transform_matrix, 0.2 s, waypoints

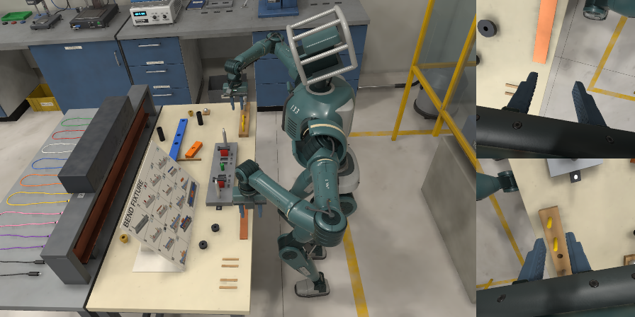R 367 -265 174, 0 1 -100, 100 0 0, 30. L 286 341 131, 0 1 -100, -100 -3 0, 50. Base. Camera 204 1107 1099, 10 -73 -67, -99 -6 -9
right matrix: 0.001 1.000 -0.003 0.367 1.000 -0.001 0.009 -0.265 0.009 -0.003 -1.000 0.174; gripper: 0.030
left matrix: 0.027 -1.000 0.003 0.286 -1.000 -0.027 0.008 0.341 -0.008 -0.003 -1.000 0.131; gripper: 0.050
base: 0.000 0.000 0.000

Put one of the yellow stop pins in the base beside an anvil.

right matrix: 0.001 1.000 0.004 0.362 1.000 -0.001 -0.007 -0.313 -0.007 0.004 -1.000 0.154
left matrix: 0.026 -1.000 0.003 0.286 -1.000 -0.026 0.009 0.341 -0.009 -0.003 -1.000 0.131
